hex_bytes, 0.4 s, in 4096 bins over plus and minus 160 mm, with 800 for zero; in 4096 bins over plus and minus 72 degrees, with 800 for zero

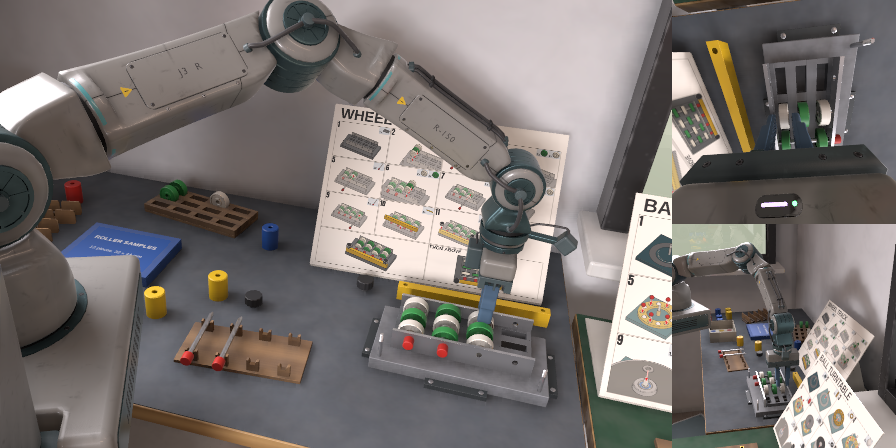R 273 579 776, 0 100 1, -25 1 -97, 22. Base. Camera 648, 3 50 87, 100 -7 0

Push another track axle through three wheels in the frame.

7E781678F8027F9807D13800800800
